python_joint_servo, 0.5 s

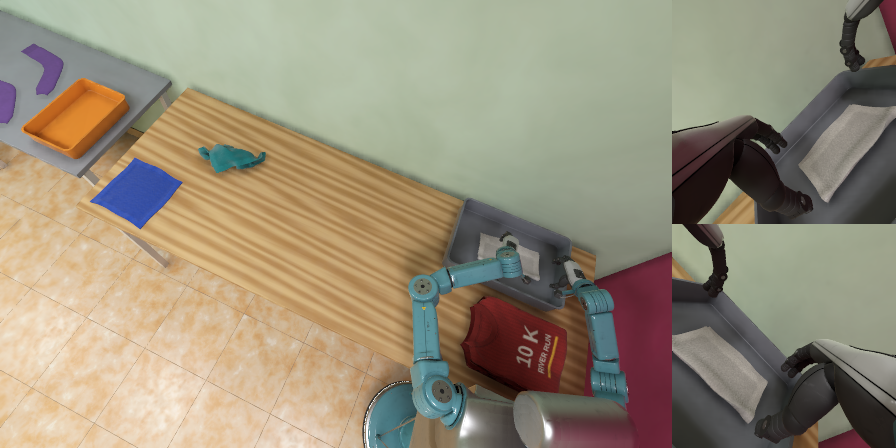R joints 76 16 -42 87 26 -84 34, 687 -110 168, 21 3 -98, 97 12 21, 75, tips 15 1 124, 21 92 125, 4 92 125. L joints 88 23 -63 86 38 -76 47, 688 98 167, 20 -3 -98, -97 12 -20, 74, tips 15 -2 124, 21 -91 126, 4 -91 125. Torso joints 211. Base. Camera -24 561 1296, 43 11 -90, 40 -91 8
right.servo_j([1.320, 0.280, -0.727, 1.516, 0.446, -1.466, 0.592])
right.gripper.move(0.075)
right.move_thumb(0.015, 0.001, 0.124)
right.move_index(0.021, 0.092, 0.125)
right.move_middle(0.004, 0.092, 0.125)
left.servo_j([1.536, 0.407, -1.093, 1.493, 0.669, -1.330, 0.829])
left.gripper.move(0.074)
left.move_thumb(0.015, -0.002, 0.124)
left.move_index(0.021, -0.091, 0.126)
left.move_middle(0.004, -0.091, 0.125)
torso.move(0.211)
base.move(0.000, 0.000, 0.000)

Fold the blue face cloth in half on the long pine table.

right.servo_j([1.320, 0.279, -0.728, 1.516, 0.445, -1.467, 0.592])
right.gripper.move(0.076)
right.move_thumb(0.016, 0.001, 0.124)
left.servo_j([1.535, 0.410, -1.092, 1.495, 0.670, -1.329, 0.828])
left.gripper.move(0.075)
left.move_index(0.021, -0.092, 0.126)
left.move_middle(0.004, -0.092, 0.125)
base.move(-0.009, 0.060, 0.000)
